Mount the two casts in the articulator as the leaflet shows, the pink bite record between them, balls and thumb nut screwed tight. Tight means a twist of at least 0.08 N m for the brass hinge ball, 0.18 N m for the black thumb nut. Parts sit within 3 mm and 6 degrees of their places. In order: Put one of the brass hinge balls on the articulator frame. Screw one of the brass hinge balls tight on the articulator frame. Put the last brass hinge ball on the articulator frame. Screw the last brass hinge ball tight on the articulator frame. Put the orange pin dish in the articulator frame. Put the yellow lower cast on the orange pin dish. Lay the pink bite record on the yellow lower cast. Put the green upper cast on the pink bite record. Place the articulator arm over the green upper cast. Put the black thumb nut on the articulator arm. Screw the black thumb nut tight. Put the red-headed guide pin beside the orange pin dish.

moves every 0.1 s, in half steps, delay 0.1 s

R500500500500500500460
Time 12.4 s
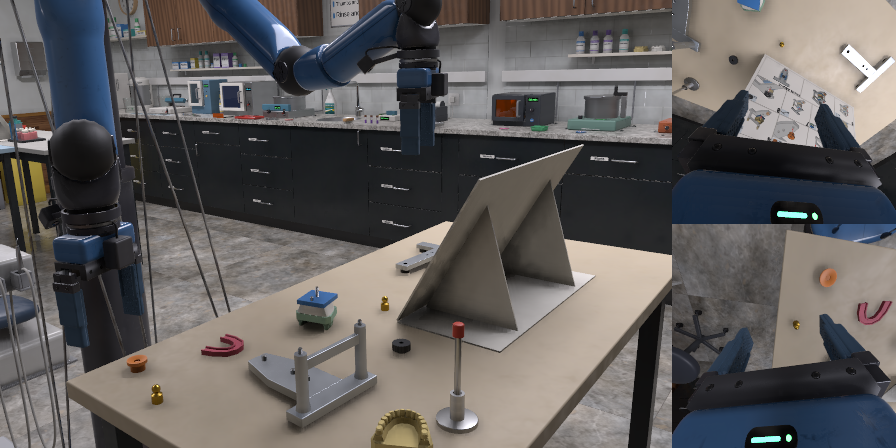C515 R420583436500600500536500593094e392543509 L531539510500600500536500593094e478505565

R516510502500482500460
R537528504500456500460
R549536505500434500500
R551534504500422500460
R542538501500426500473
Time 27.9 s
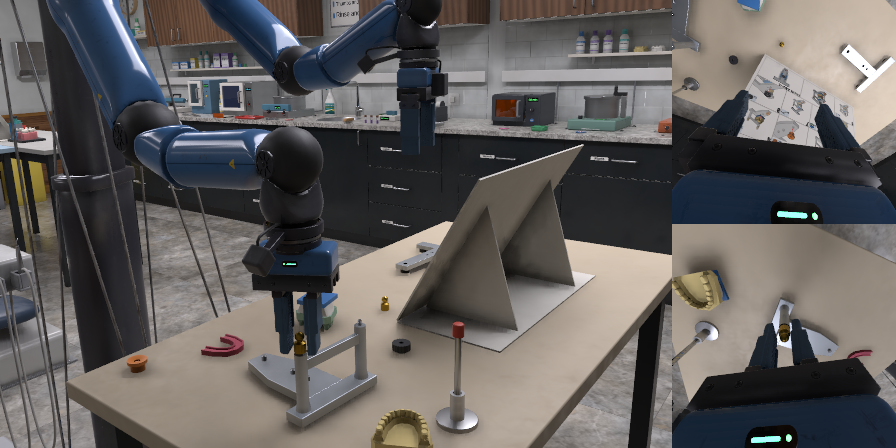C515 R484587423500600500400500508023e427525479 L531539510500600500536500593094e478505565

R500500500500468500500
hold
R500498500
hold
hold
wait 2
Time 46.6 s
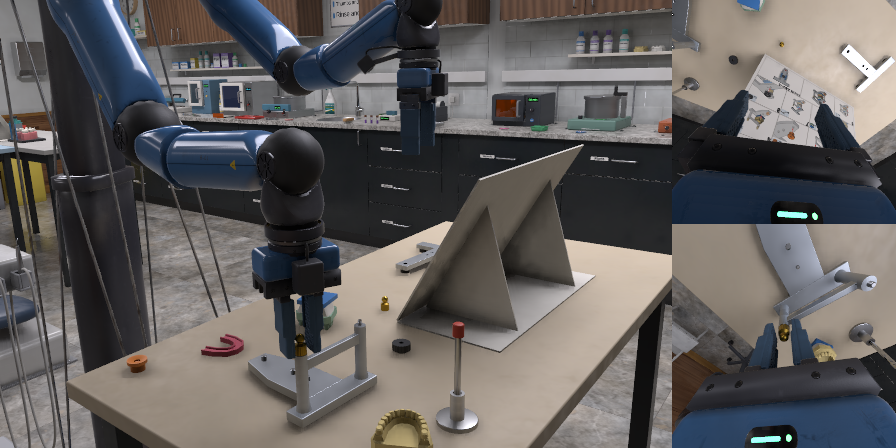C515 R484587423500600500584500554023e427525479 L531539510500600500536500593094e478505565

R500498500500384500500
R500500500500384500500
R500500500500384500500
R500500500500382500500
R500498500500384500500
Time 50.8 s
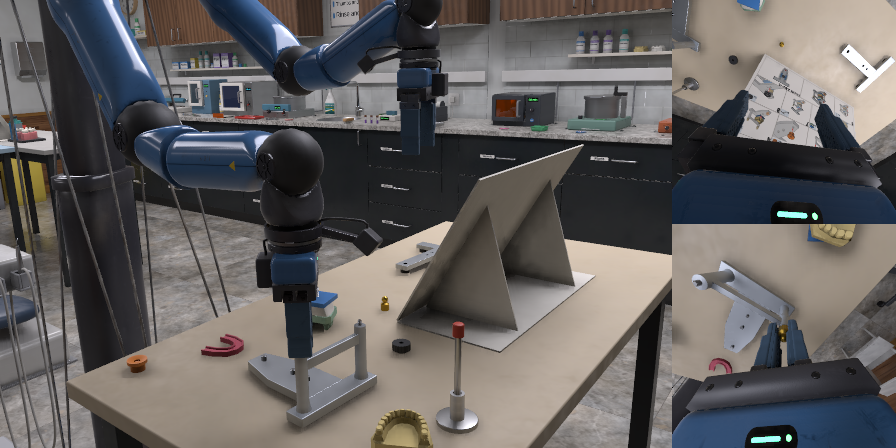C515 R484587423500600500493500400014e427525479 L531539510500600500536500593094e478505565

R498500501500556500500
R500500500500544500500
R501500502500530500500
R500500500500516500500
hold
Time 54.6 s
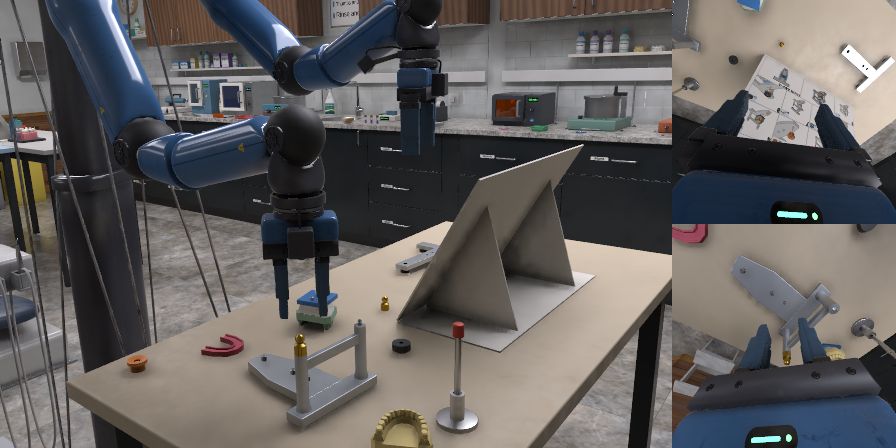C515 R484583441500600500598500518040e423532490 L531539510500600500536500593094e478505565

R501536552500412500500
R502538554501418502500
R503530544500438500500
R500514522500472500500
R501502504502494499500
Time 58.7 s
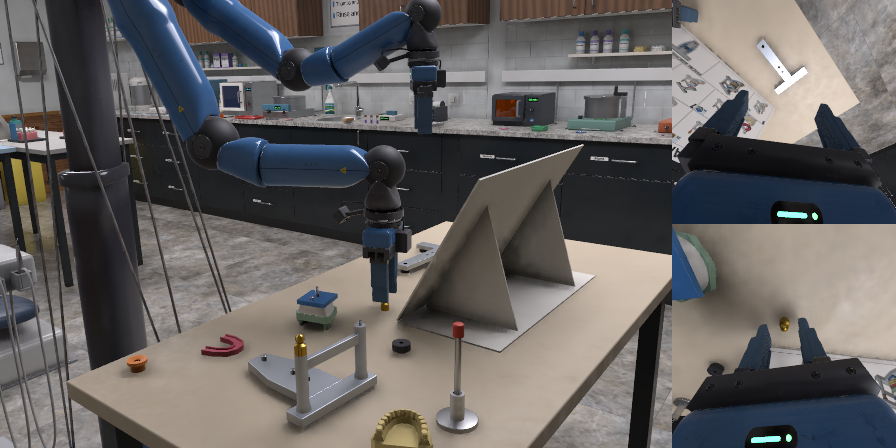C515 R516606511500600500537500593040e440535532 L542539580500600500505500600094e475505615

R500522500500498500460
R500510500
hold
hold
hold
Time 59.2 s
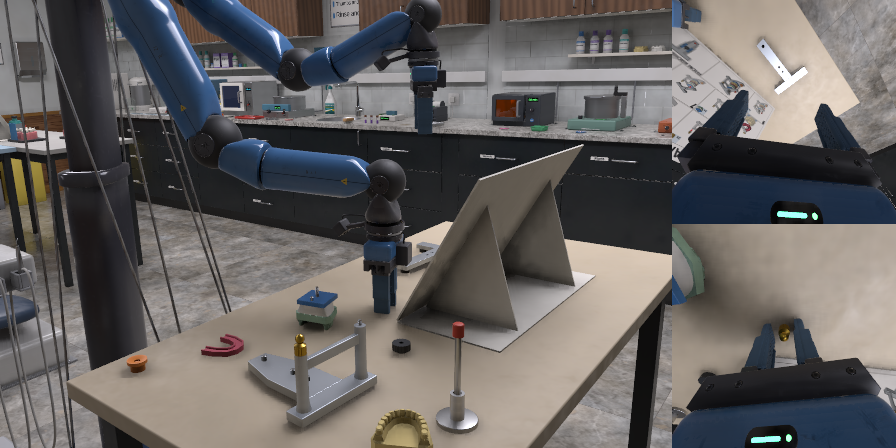C515 R516610511500600500536500593022e441535532 L542539580500600500505500600094e475505615

hold
hold
hold
R500488500
R499472496500496500500
R499448482500476500500
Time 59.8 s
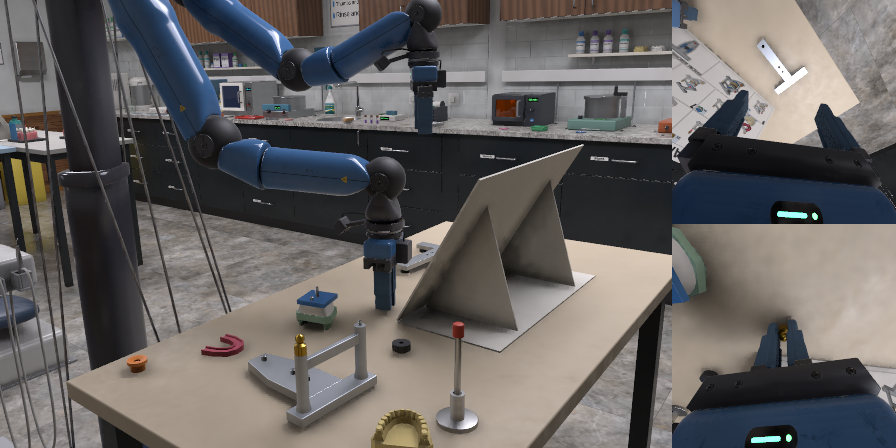C515 R516609511500600500535500594014e440535532 L542539580500600500505500600094e475505615

R498426461500450500500
R493420438500430500500
R487426416500418500500
R483436403501412502500
R480446400501410502500
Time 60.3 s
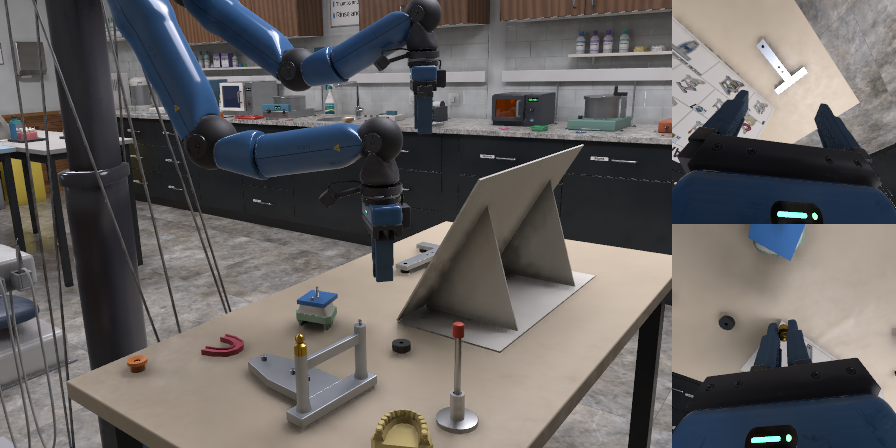C515 R514589495501600500478500597014e440535528 L542539580500600500505500600094e475505615

R479454396498410501500
R477462394498412501500
R476470397498412501500
R477476401500410500500
R478482404500410500500
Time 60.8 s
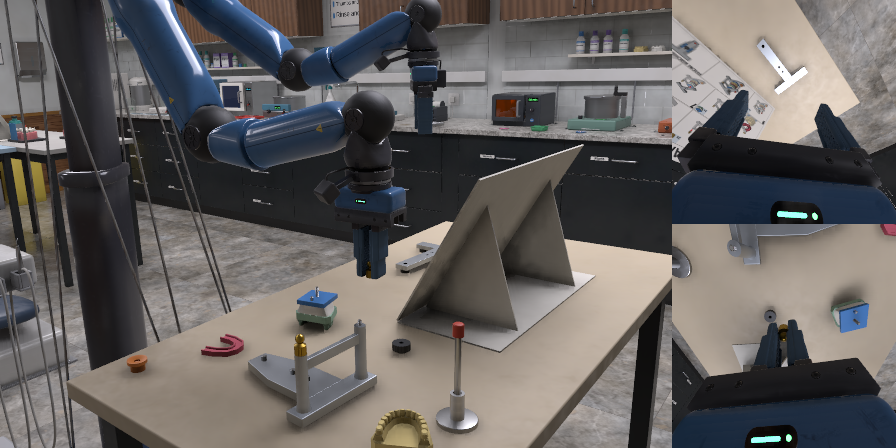C515 R507578464500600501408500540014e444528512 L542539580500600500505500600094e475505615

R481488410498410501500
R484498421498410501500
R486506435500412500500
R492522457499424498500
R497534476499438498500
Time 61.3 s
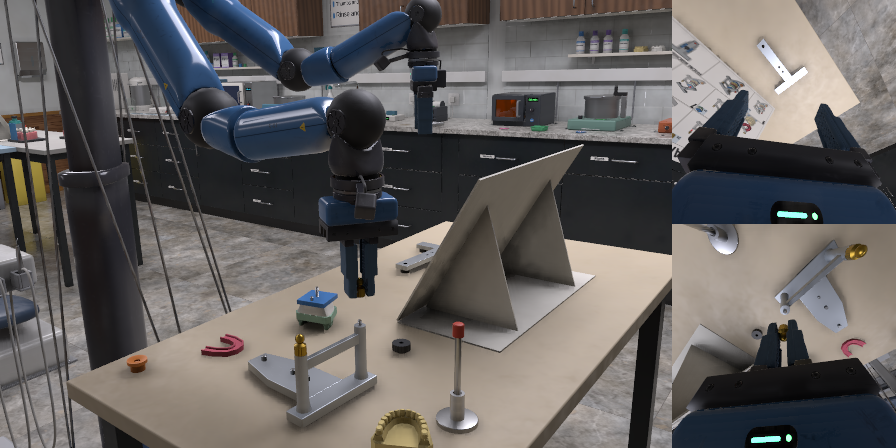C515 R503579445500600501406500467014e446522501 L542539580500600500505500600094e475505615

R499526490498464501500
hold
R501500502499498498500
hold
hold
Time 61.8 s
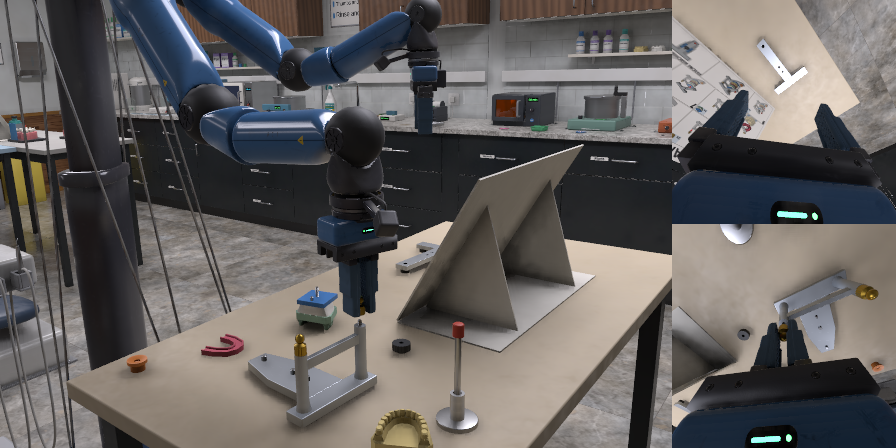C515 R503583443500600500416500446014e446520499 L542539580500600500505500600094e475505615

hold
hold
R500504500
R500510500
R498512501
R498510501
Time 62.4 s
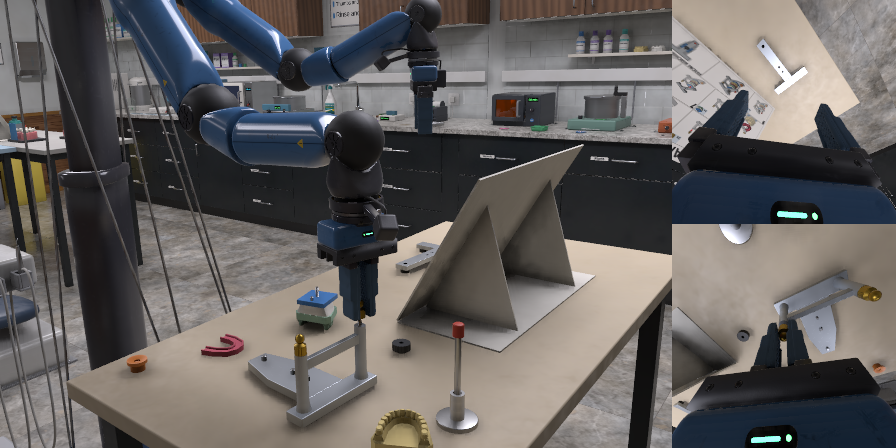C515 R503585443500600500416500446014e446520499 L542539580500600500505500600094e475505615

R500510500
R500510500
hold
R500506500
hold
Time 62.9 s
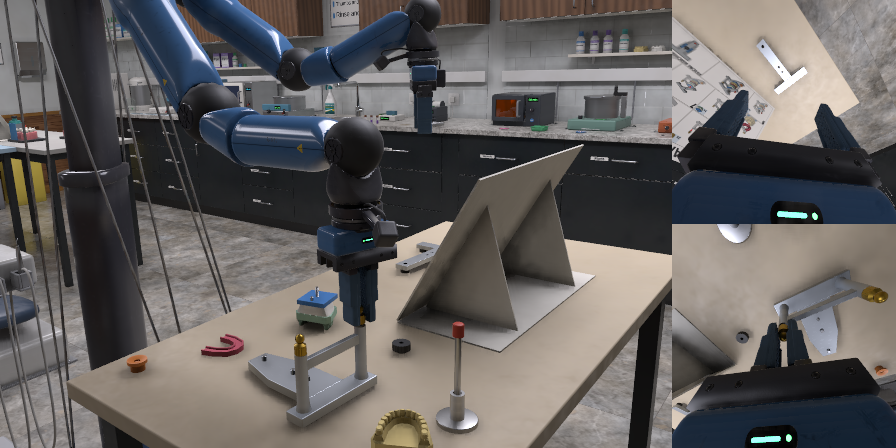C515 R503586443501600500416500447014e447520499 L541539580500600500505500600094e475505615

hold
R500506500501546502500
R500504500501592502500
R500504500500608500500
R500502500500610500500
R502502499500610500500
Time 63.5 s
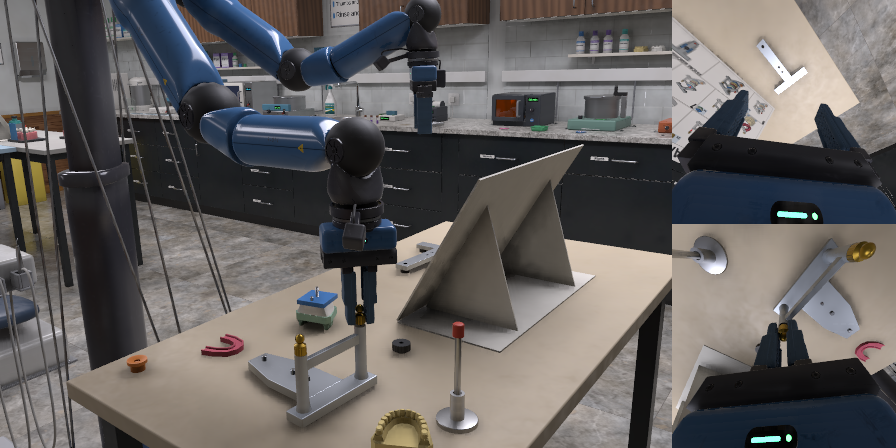C515 R503586443500600500400500498014e447520499 L541539580500600500505500600094e475505615

R502502499500610500500
R502502499500610500500
R502502499500610500500
R502502499500608500500
R501502498500610500500
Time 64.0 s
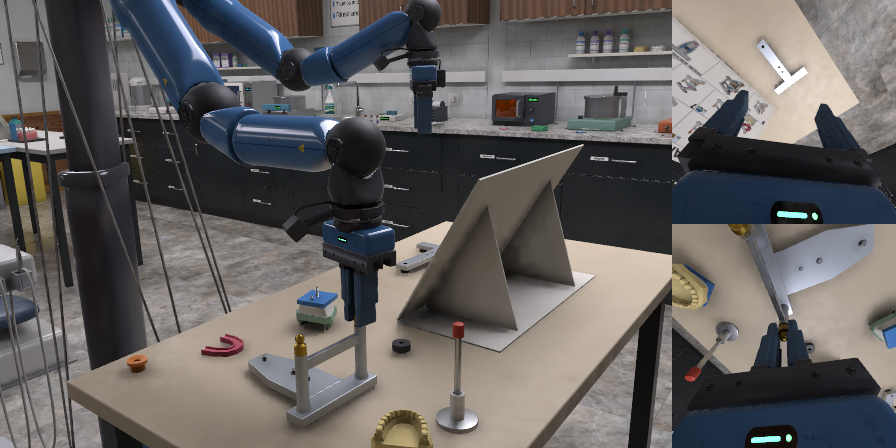C515 R503586443500600500448500585014e447520499 L541539580500600500505500600094e475505615

R501502498500610500500
R501502498500610500500
R501502498500610500500
R501502498500610500500
R501502498500610500500
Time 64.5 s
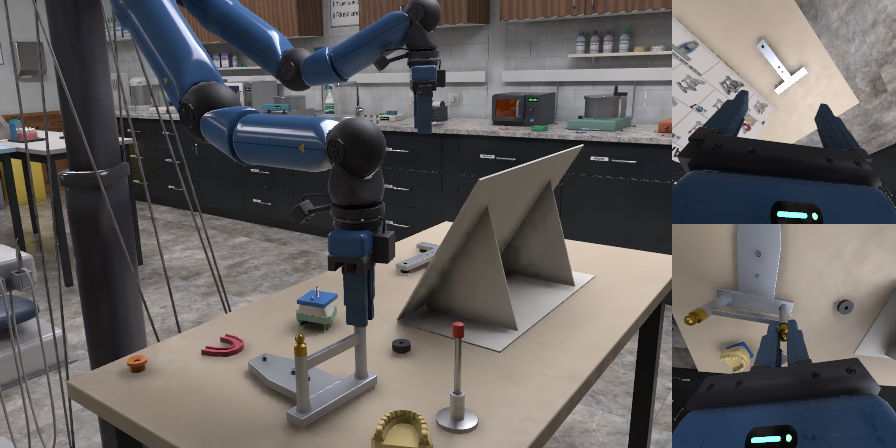C515 R503586443500600500547500589014e447519499 L541539580500600500505500600094e475505615

R501502498500610500500
R499502498500610500500
R499502498498610501500
R499502498498610501500
R499502498499610498500
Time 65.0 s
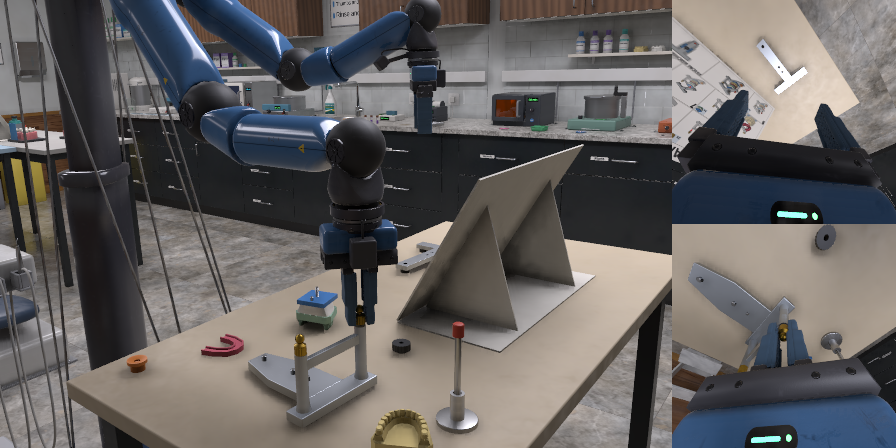C515 R503586443500600500600500505014e447519499 L541539580500600500505500600094e475505615

R499502498499610498500
R499502498500608500500
R499502498500610500500
R498502499498610501500
R498502499498610501500
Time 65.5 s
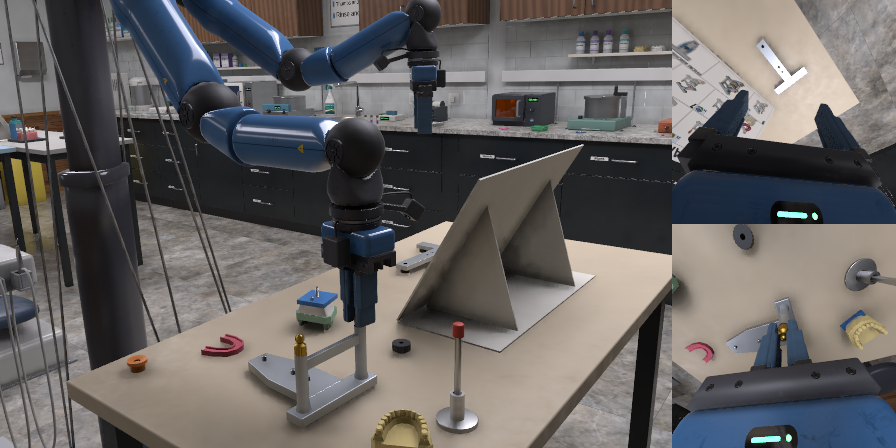C515 R503587443500600500555500417014e447519499 L541539580500600500505500600094e475505615

R498502501500610500500
R500502500500610500500
R500502500500602500514
R500502500500568500509
R498502501500530500500
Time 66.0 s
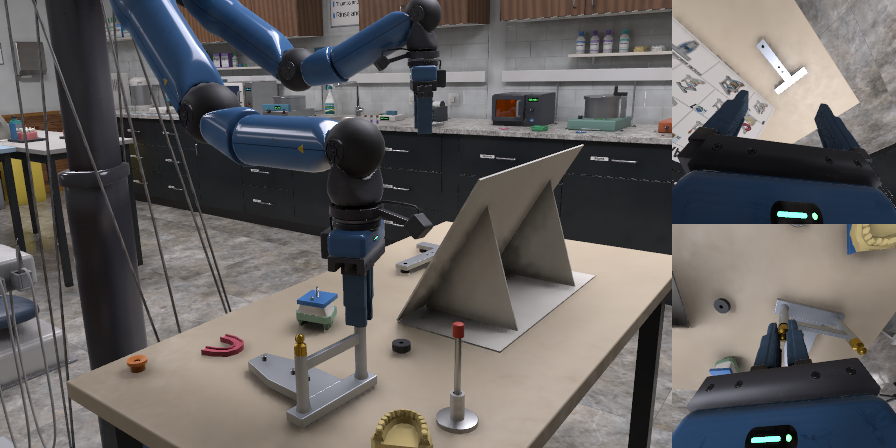C515 R503587443500600500458500409014e447520499 L541539580500600500505500600094e475505615

R500500500
hold
R500498500
hold
hold
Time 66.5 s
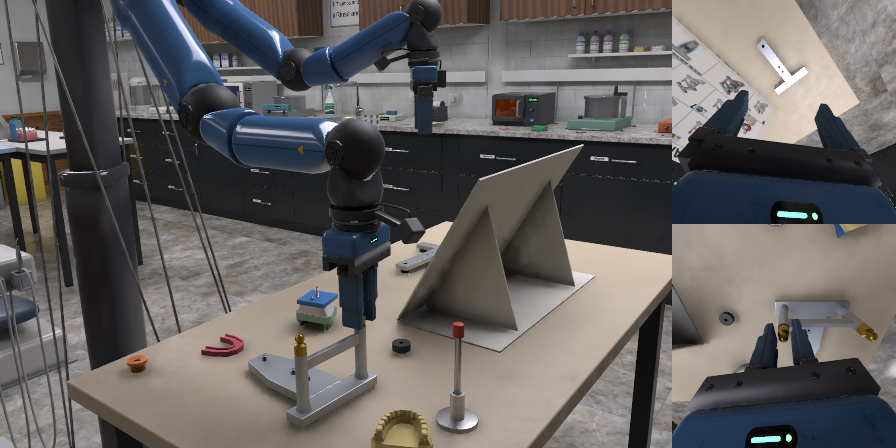C515 R503587443500600500446500416023e447520499 L542539580500600500505500600094e475505615

hold
R500500500500452500500
R500498500500402500500
R500498500500384500500
R500498500500382500500
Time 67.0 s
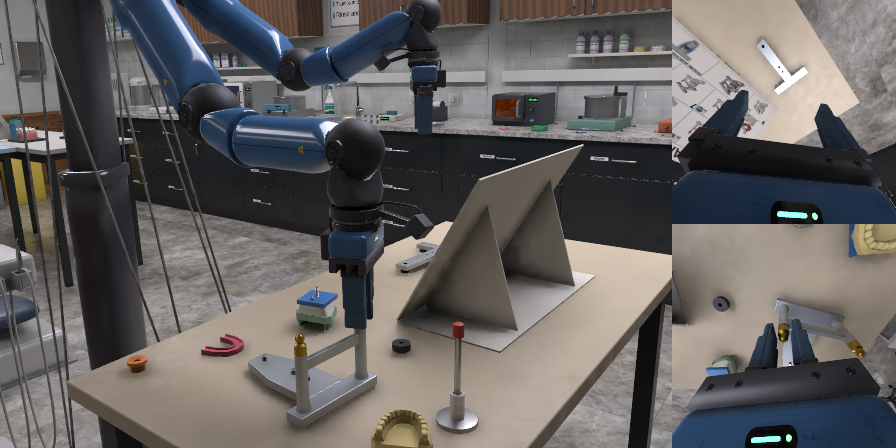C515 R503587443500600500480500402023e447520499 L542539580500600500505500600094e475505615

R500498500500382500500
R500498500500382500500
R500500500500382500500
R500500500500382500500
R500500500500382500500
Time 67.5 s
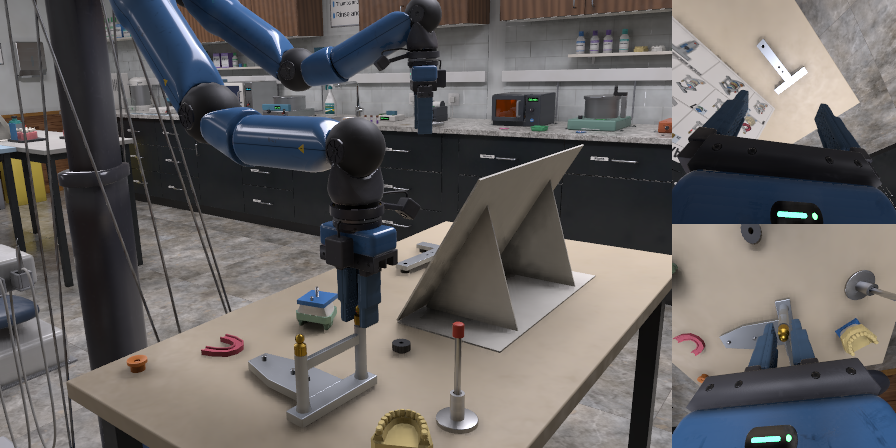C515 R503587443500600500580500440023e447520499 L542539580500600500505500600094e475505615

R500498500500382500500
R500498500500382500500
R500500500500382500500
R498500501500382500500
R498498501500382500500
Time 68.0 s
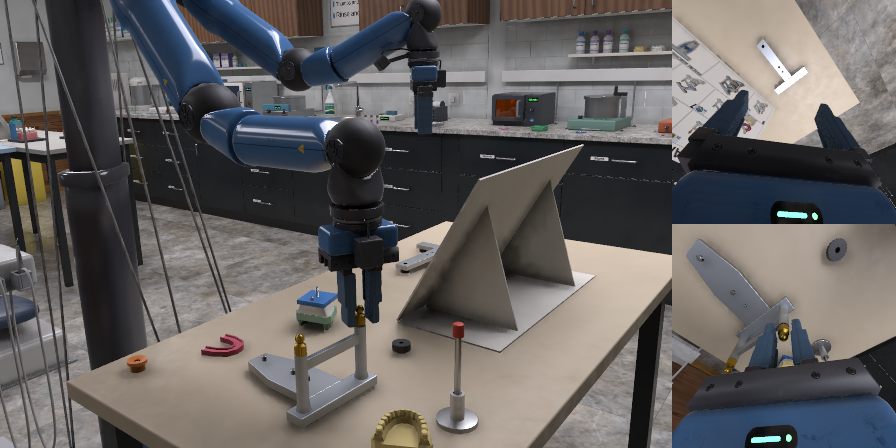C515 R503587443500600500589500546023e447520499 L542539580500600500505500600094e475505615

R500500500501382502500
R500500500501382502500
R500498500500384500500
R500498500500384500500
R498500501500382500500
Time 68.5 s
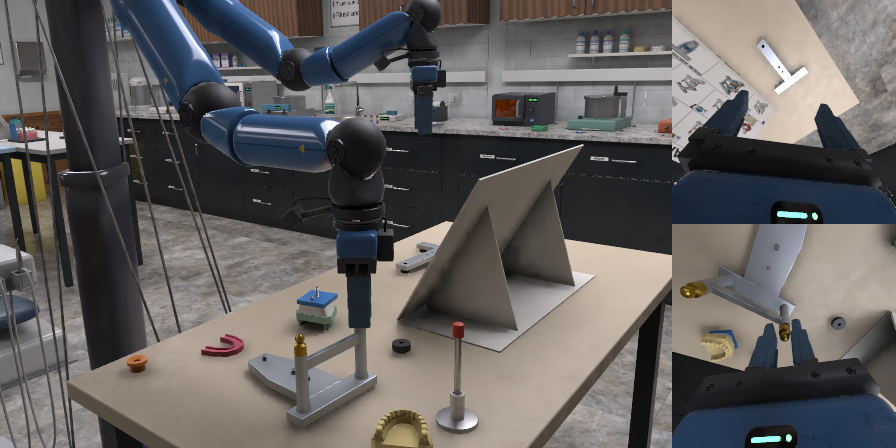C515 R503587442500600500497500600023e447519499 L542539580500600500505500600094e475505615

R500500500500382500500
R500500500500382500500
R500498500500382500500
R498498501500382500500
R498500501500390500477
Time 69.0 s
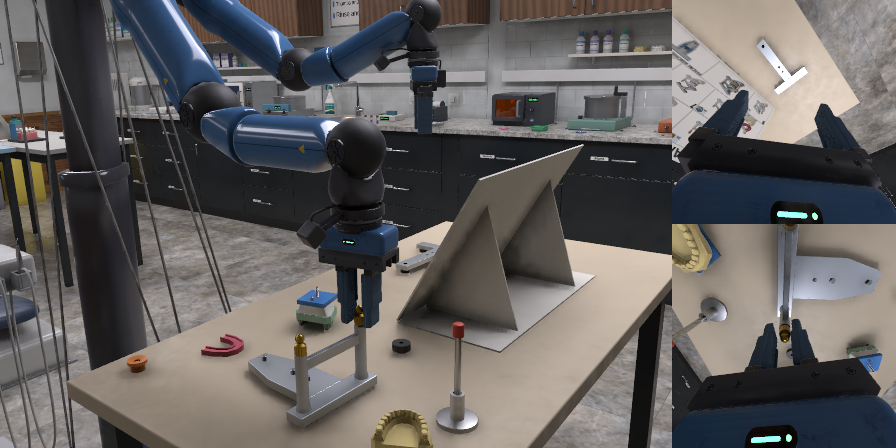C515 R503587442500600500409500541023e447519499 L542539580500600500505500600094e475505615

R500500500500428500500
R500498500500470500500
R500498500500492500500
hold
hold
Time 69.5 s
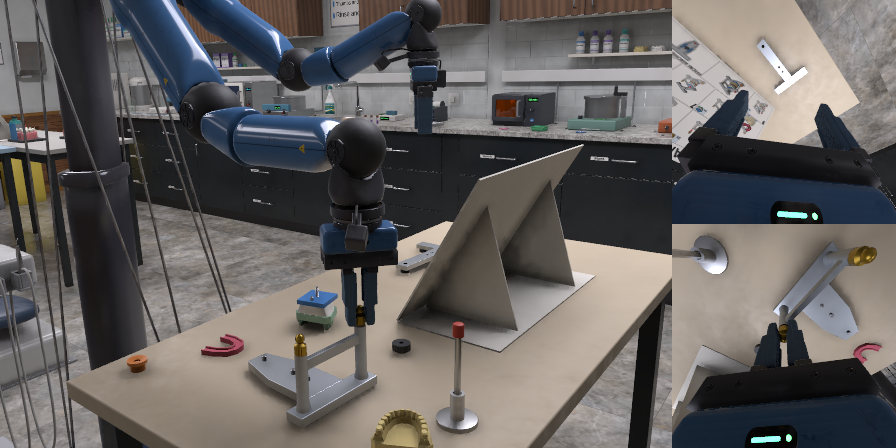C515 R503587442500600500401500485014e447519499 L542539580500600500505500600094e475505615

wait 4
R499498502
hold
hold
hold
R499500502500546500500
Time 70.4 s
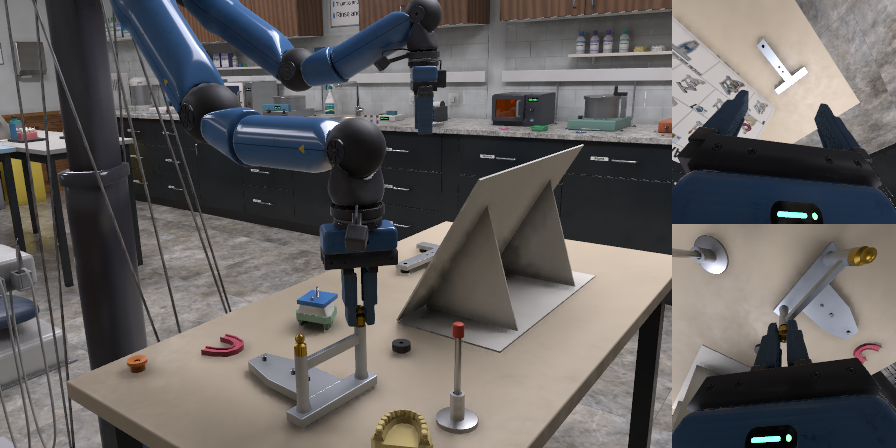C515 R503587442500600500401500486014e447520499 L542539580500600500505500600094e475505615

R499500502500592500500
R499500502500606500500
R501500502500608500500
R501500502500608500500
R501500502500608500500
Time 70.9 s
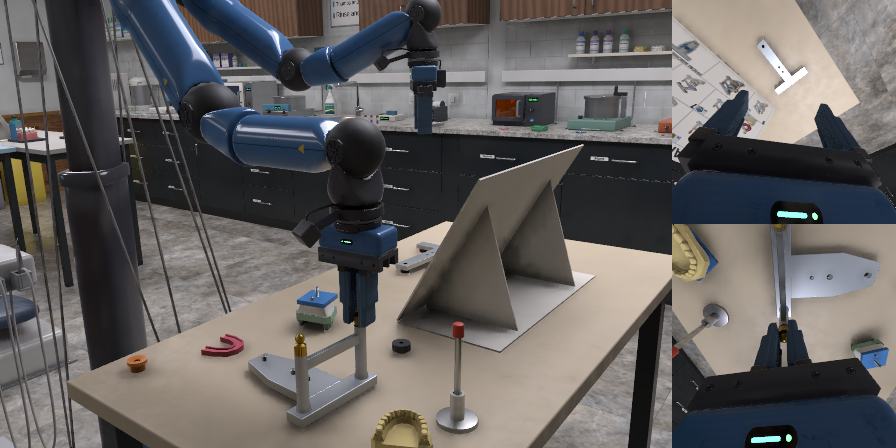C515 R503587443500600500424500565014e447520499 L541539580500600500505500600094e475505615

R501500502499608498500
R501500502499608498500
R502500499500608500500
R502500499500610500500
R502500499500610500500
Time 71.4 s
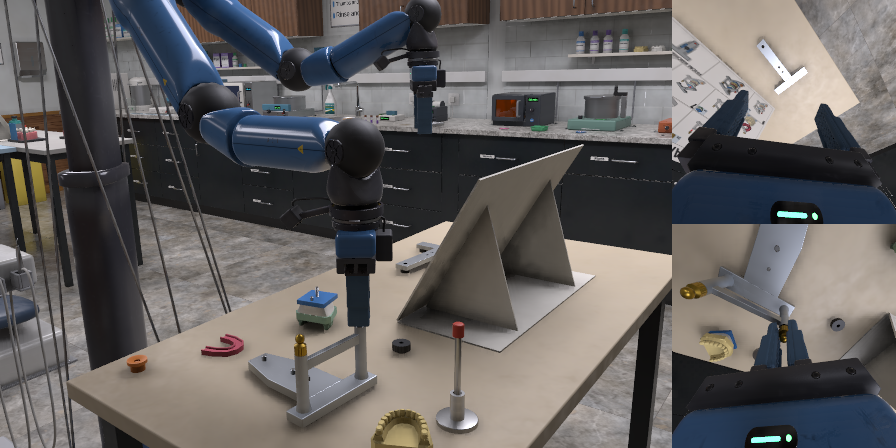C515 R503587443500600500517500598014e447520499 L541539580500600500505500600094e475505615

R502500499500608500500
R502500499500608500500
R502500499500608500500
R501500498498608501500
R501500498498610501500
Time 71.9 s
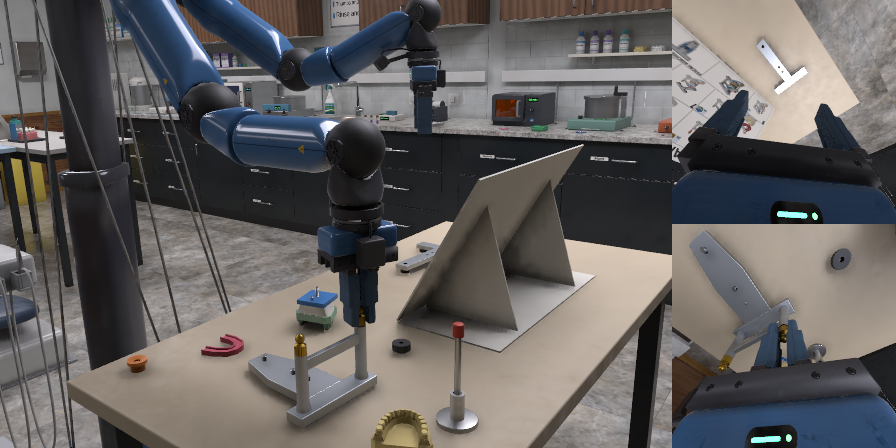C515 R503587443500600501594500535014e447520499 L541539580500600500505500600094e475505615

R499500498498610499500
R499500498498608499500
R499500498500608500500
R499500498500608500500
R499500498500608500500
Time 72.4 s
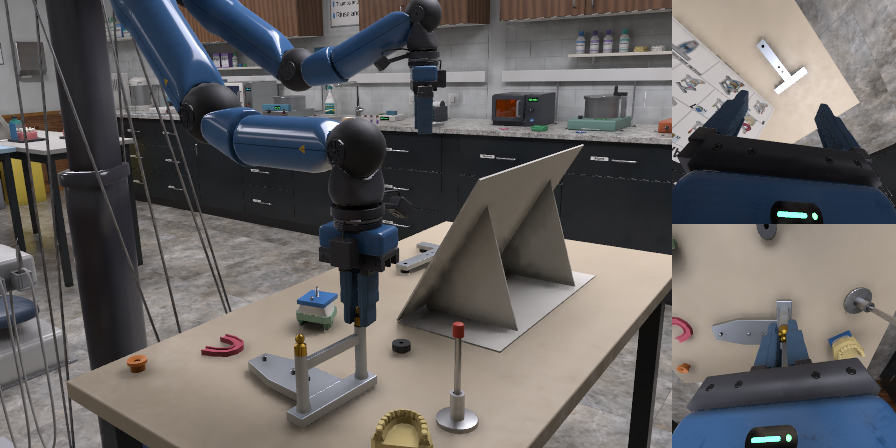C515 R503587443500600500578500437014e447520499 L542539580500600500505500600094e475505615

R498500499500608500500
R498500499500610500500
R498500499500610500500
R498500501498608501500
R498500501498600501514
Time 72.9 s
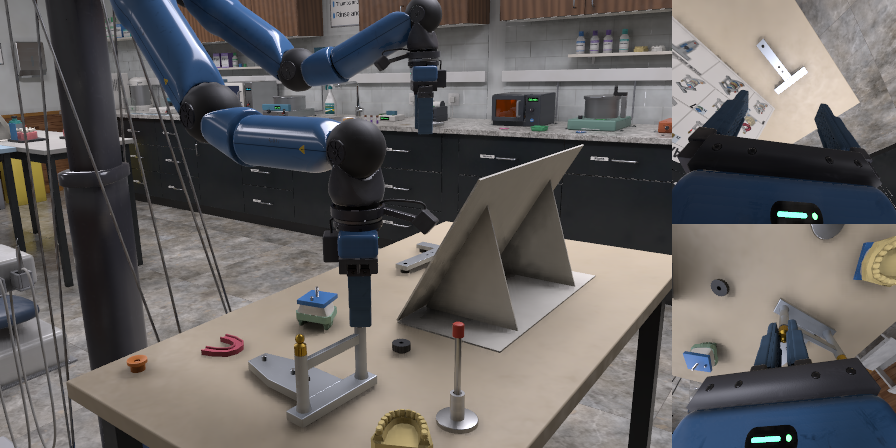C515 R503587443500600500485500401014e447519499 L542539580500600500505500600094e475505615

R498500501500566500509
R498500501500530500500
hold
R500498500500502500500
hold
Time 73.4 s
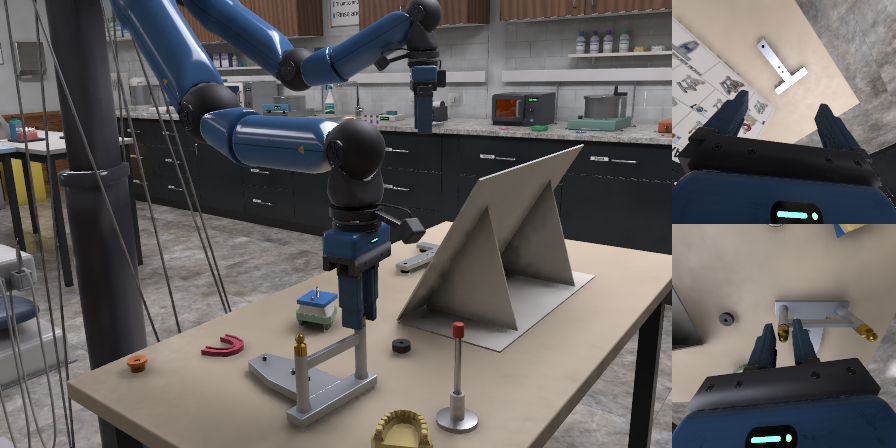C515 R503587443500600500446500416023e447520499 L542539580500600500505500600094e475505615

hold
hold
hold
R498500501500454500500
R498500501500406500500
R500498500500392500500
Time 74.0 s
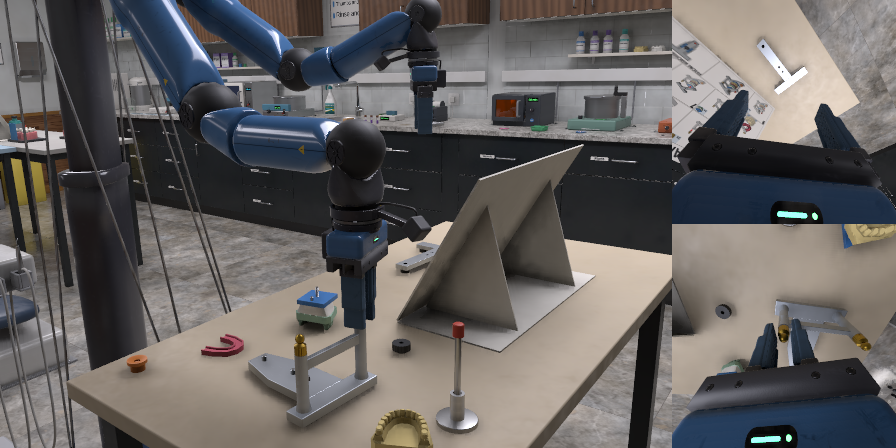C515 R503587443500600500468500405023e447520499 L542539580500600500505500600094e475505615

R500498500500390500500
R500498500500390500500
R501498502500392500500
R501498502500392500500
R498500501500390500500
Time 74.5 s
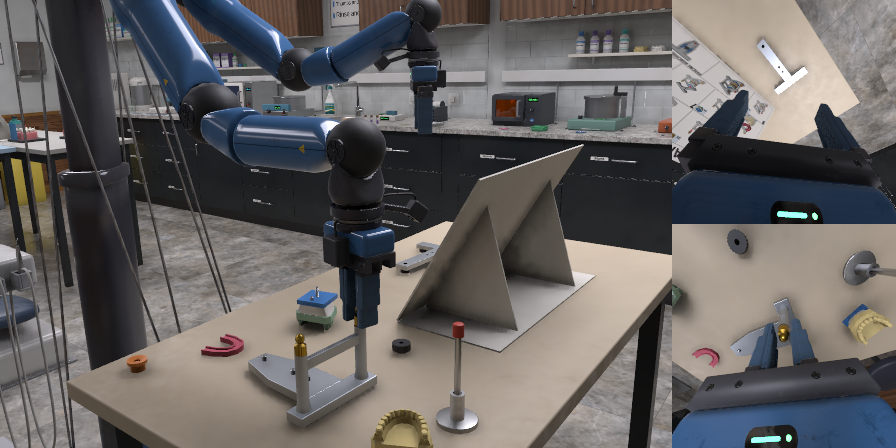C515 R503587443500600500565500424023e447520499 L542539580500600500505500600094e475505615

R498500501500390500500
R498500501500390500500
R500500500501390502500
R500500500501390502500
R500498500500392500500
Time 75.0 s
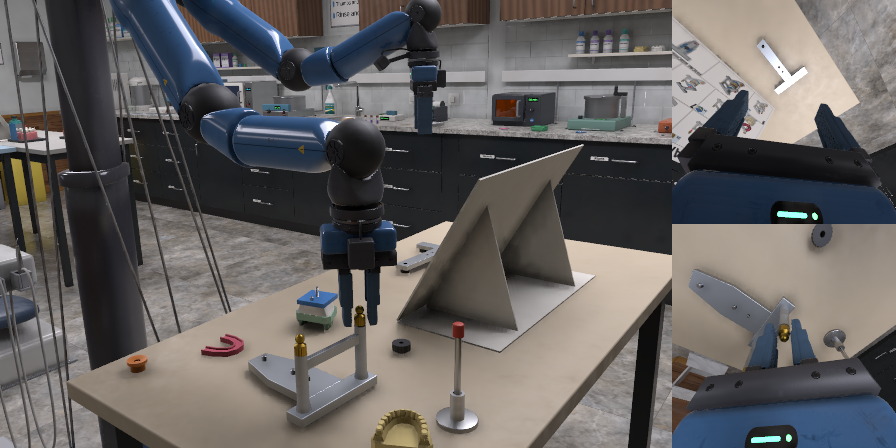C515 R503587443500600500598500519023e447520499 L542539580500600500505500600094e475505615

R500498500500392500500
R498500501500390500500
R498500501500390500500
R500498500500390500500
R500498500501390502500
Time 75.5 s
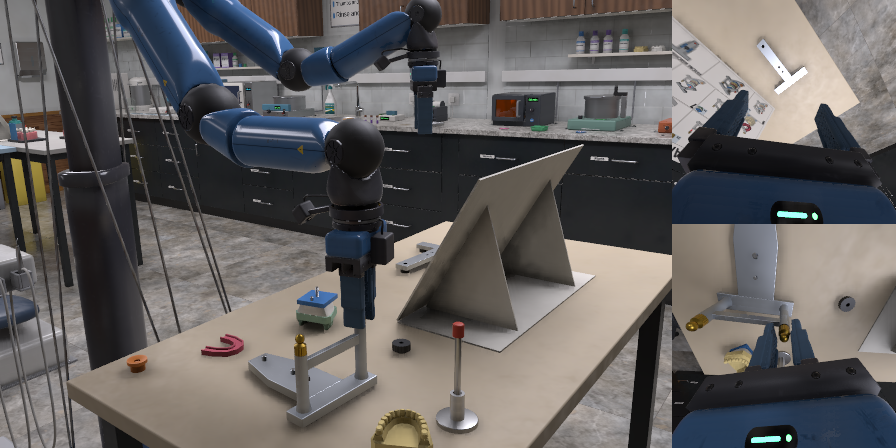C515 R503587443500600500533500594023e446520499 L542539580500600500505500600094e475505615

R500500500501390502500
R500500500500392500500
R500498500500392500500
R498498501500390500500
R500498500500390500500
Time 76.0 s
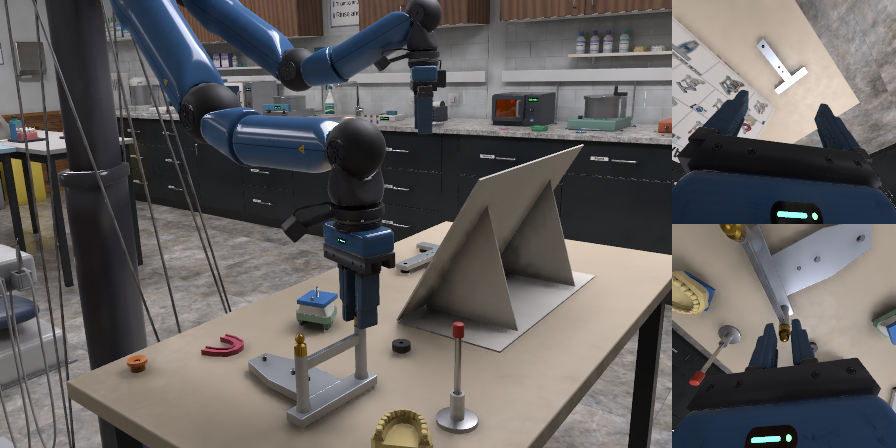C515 R503587443500600500435500576023e447520499 L542539580500600500505500600094e475505615

R500500500500398500477
R500500500500432500500
R500500500500470500500
hold
hold
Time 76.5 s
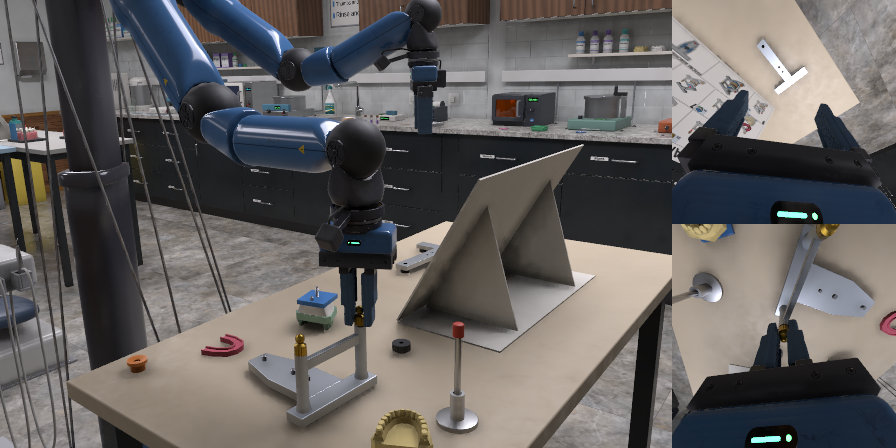C515 R503587443500600500403500522014e447520499 L542539580500600500505500600094e475505615

R500498500500500500500
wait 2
R500500500500542500500
R500500500500586500500
R500500500500600500500
R500500500500600500500
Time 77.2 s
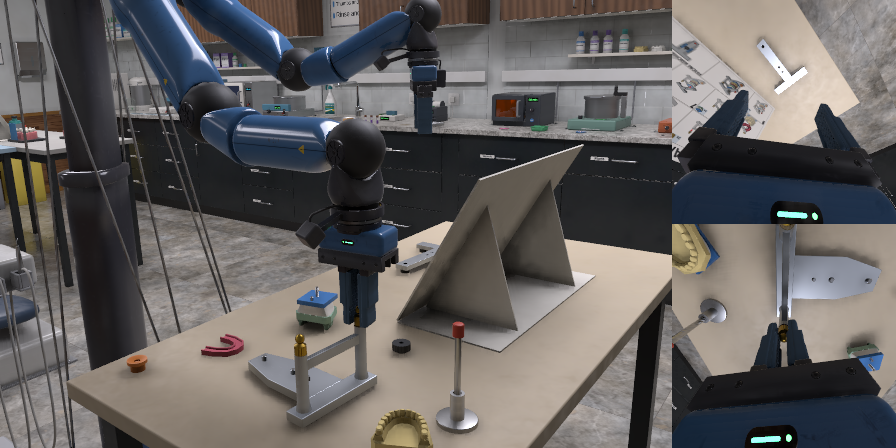C515 R503587443500600500426500567014e447519499 L541539580500600500505500600094e475505615

R500500500500602500500
R500500500500602500500
R500500500500600500500
R500500500500600500500
R500500500500602500500
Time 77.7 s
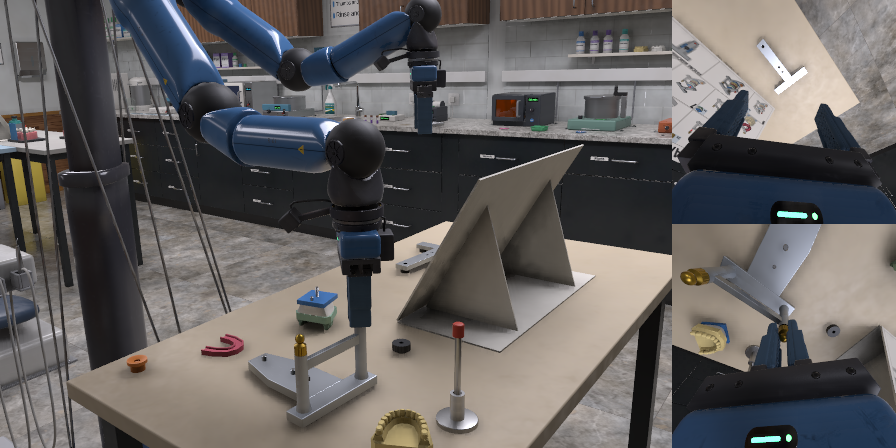C515 R503587443500600500503500600014e447519499 L542539580500600500505500600094e475505615

R500500500498602501500
R500500500498600501500
R500500500500600500500
R500500500500602500500
R500500500500602500500
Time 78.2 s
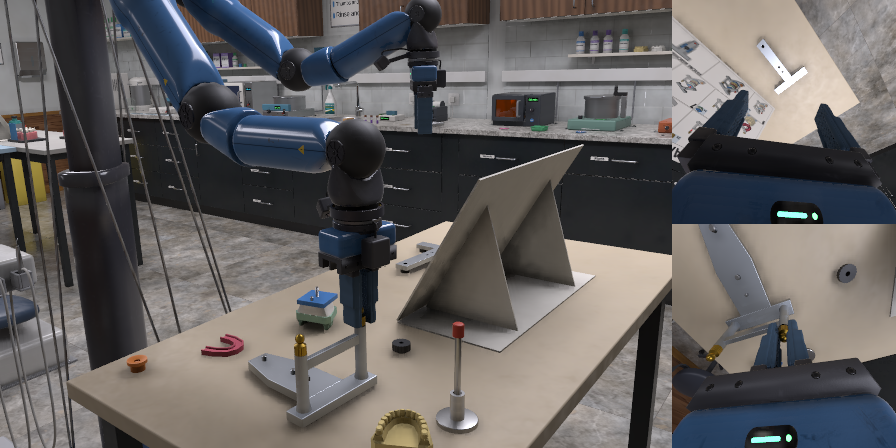C515 R503587443500600500584500554014e447520499 L542539580500600500505500600094e475505615

R500500500500600500500
R500500500498600501500
R500500500498602501500
R500500500500602500500
R500500500500600500500
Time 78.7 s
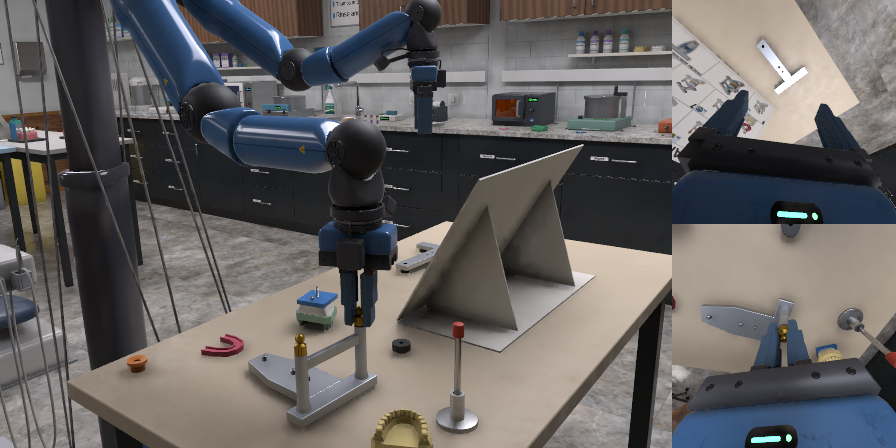C515 R503587443500600500592500462014e447520499 L542539580500600500505500600094e475505615

R499500498500600500500
R500500500500602500500
R500500500498602501500
R500500500498600501500
R498500501500600500500
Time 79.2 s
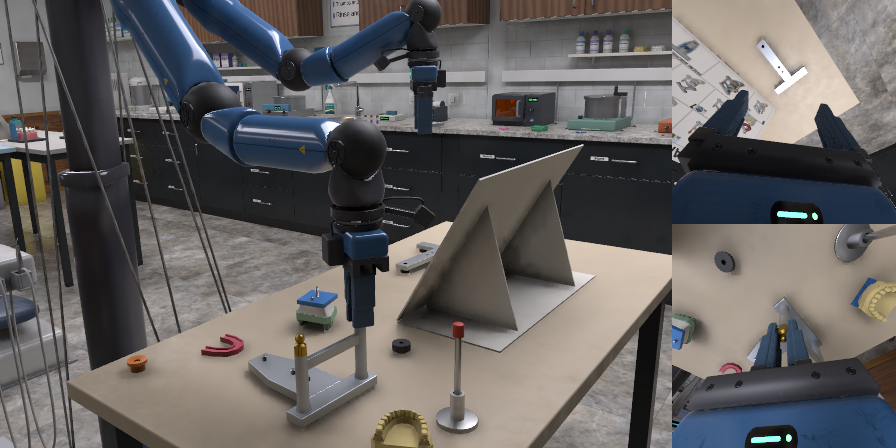C515 R503587443500600500521500402014e447519499 L542539580500600500505500600094e475505615

R498500501499600498500
R498500501500596500515
R498500501500564500509
R498500501500528500500
R498500501500508500500
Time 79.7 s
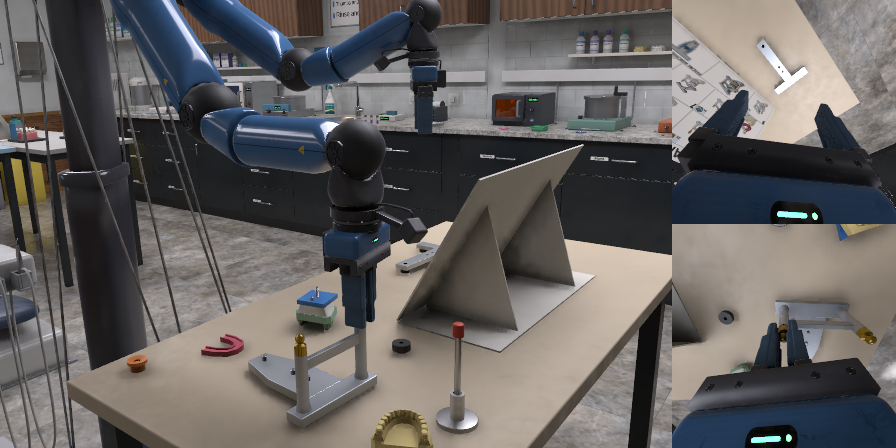C515 R503587443500600500448500415014e447520499 L542539580500600500505500600094e475505615

hold
hold
hold
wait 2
R500498500500450500500
R500498500500400500500
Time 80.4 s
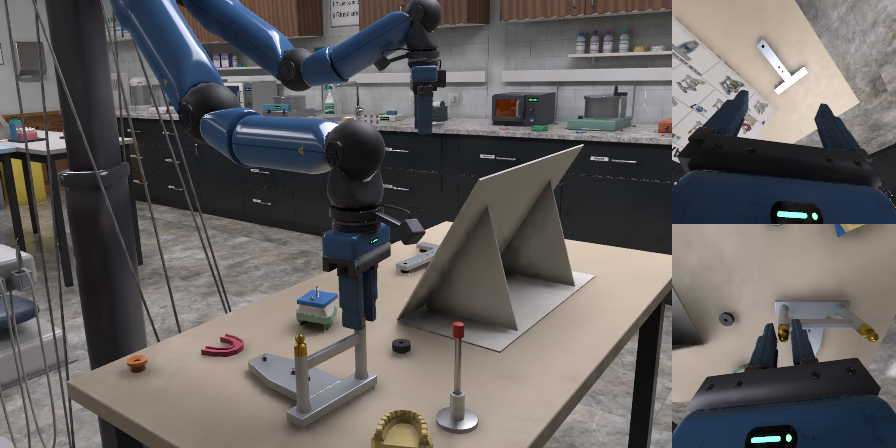C515 R503587443500600500446500416023e447520499 L542539580500600500505500600094e475505615

R500498500500384500500
R500498500500384500500
R500498500500382500500
R500500500500382500500
R500500500500382500500
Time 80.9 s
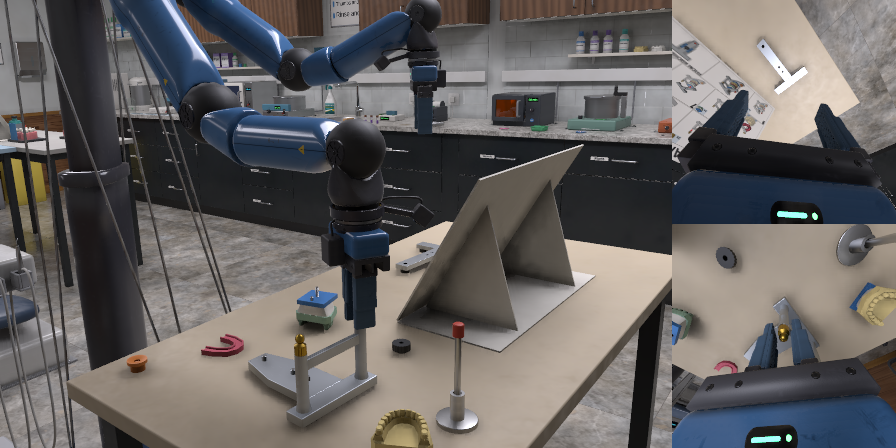C515 R503587443500600500556500417023e447520499 L542539580500600500505500600094e475505615

R500498500500382500500
R498498501500382500500
R498500501500382500500
R500500500500382500500
R501500502500384500500
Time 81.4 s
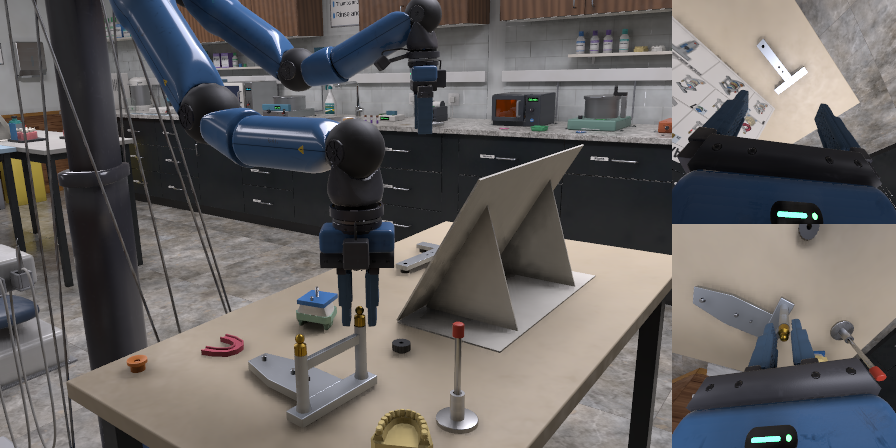C515 R503587443500600500599500514023e447520499 L542539580500600500505500600094e475505615

R500498500500384500500
R498500501501382502500
R498500501501382502500
R500498500500382500500
R500498500500382500500
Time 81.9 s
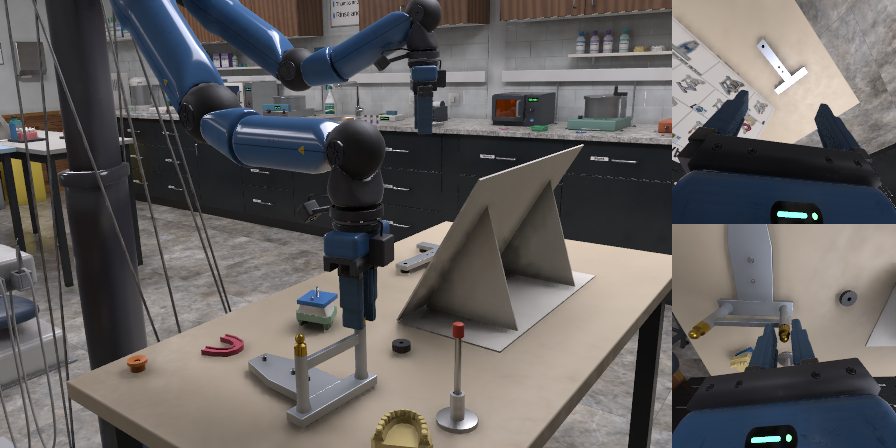C515 R503587443500600500541500591023e447520499 L542539580500600500505500600094e475505615

R500500500500384500500
R500500500500382500500
R500498500500382500500
R498498501500382500500
R500498500500390500477
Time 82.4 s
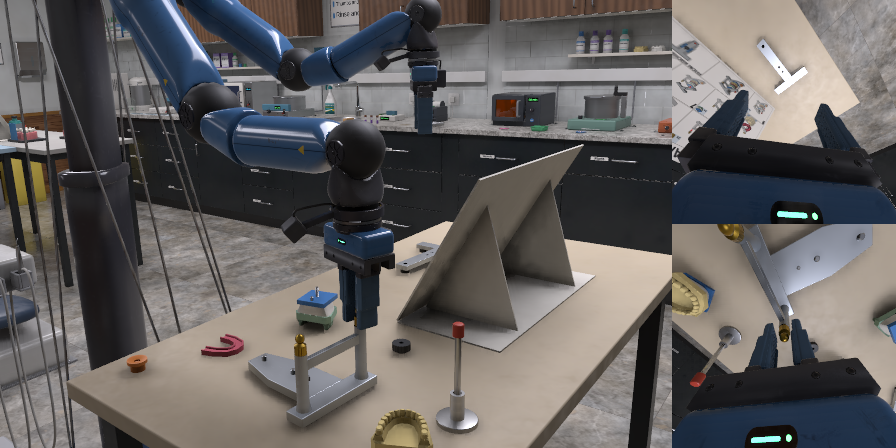C515 R503587443500600500436500576023e447520499 L542539580500600500505500600094e475505615

R500500500500428500500
R500500500500468500500
hold
hold
hold
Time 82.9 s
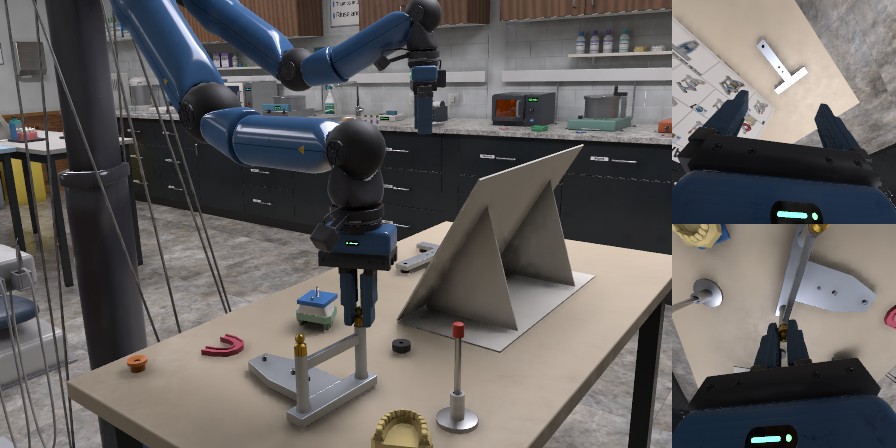C515 R503587443500600500404500530014e447519499 L542539580500600500505500600094e475505615

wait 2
R500500500500546500500
R500500500500592500500
R500500500500606500500
R500500500500606500500
R500500500500608500500
